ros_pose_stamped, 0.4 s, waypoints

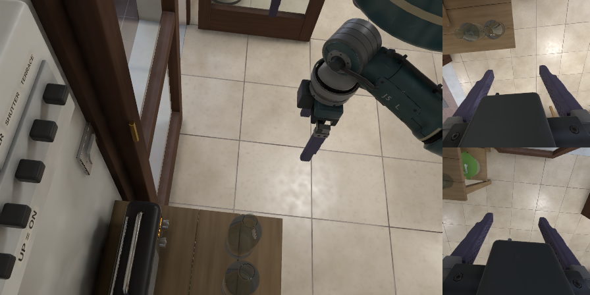R 295 15 1347, 0 0 -100, 0 -100 0, 80. L 224 336 1336, 0 0 -100, 0 -100 0, 80. Camera 386 701 1958, -2 -45 -89, -99 -9 7
right_pose: {position: {x: 0.2948, y: 0.0148, z: 1.3469}, orientation: {x: -1.000, y: 0.001, z: 0.000, w: 0.000}}
right_gripper: {position: 0.0800}
left_pose: {position: {x: 0.2238, y: 0.3363, z: 1.3364}, orientation: {x: 1.000, y: 0.000, z: 0.000, w: 0.000}}
left_gripper: {position: 0.0800}

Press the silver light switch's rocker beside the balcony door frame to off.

right_pose: {position: {x: 0.2948, y: 0.0147, z: 1.3389}, orientation: {x: -1.000, y: 0.001, z: 0.000, w: 0.000}}
left_pose: {position: {x: 0.2236, y: 0.3364, z: 1.3283}, orientation: {x: 1.000, y: 0.000, z: 0.000, w: 0.000}}
